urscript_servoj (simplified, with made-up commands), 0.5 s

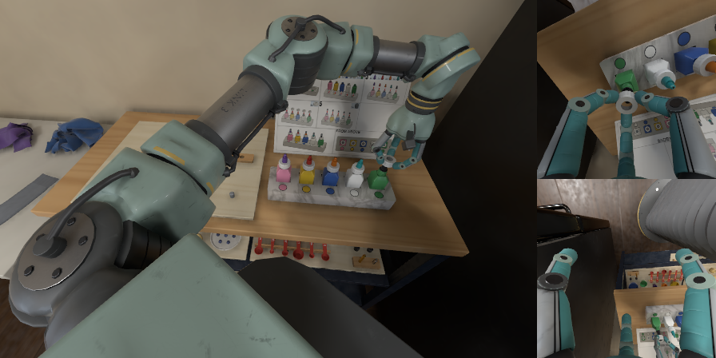R joints 155 48 -138 130 -80 88 124, 335 -255 1122, 0 0 -100, 0 100 0, 142, tips 0 -82 147, 71 41 147, -71 41 147. L joints 103 13 -107 64 -104 100 152, 606 83 1005, 0 0 -100, -70 71 0, 27, tips 0 22 146, 19 -10 146, -19 -11 146. Torso joints 370. Base. Head 41 49. Camera 85 50 1402, 50 43 -75, 65 -76 0
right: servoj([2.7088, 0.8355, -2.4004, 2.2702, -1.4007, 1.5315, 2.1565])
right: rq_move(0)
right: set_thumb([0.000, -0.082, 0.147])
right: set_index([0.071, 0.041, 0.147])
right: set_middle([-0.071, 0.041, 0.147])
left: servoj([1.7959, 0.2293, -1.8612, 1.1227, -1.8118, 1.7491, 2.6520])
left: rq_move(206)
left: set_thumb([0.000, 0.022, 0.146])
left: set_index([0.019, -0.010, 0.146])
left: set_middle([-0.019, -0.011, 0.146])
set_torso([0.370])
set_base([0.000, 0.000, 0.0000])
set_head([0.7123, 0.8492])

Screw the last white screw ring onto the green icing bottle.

left: servoj([1.7484, 0.2333, -1.8627, 1.1350, -1.8289, 1.7030, 2.6759])
left: rq_move(233)
left: set_thumb([0.000, 0.010, 0.141])
left: set_index([0.004, -0.002, 0.139])
left: set_middle([-0.005, -0.002, 0.139])
set_base([0.000, 0.000, 0.0002])
set_head([0.7098, 0.8494])
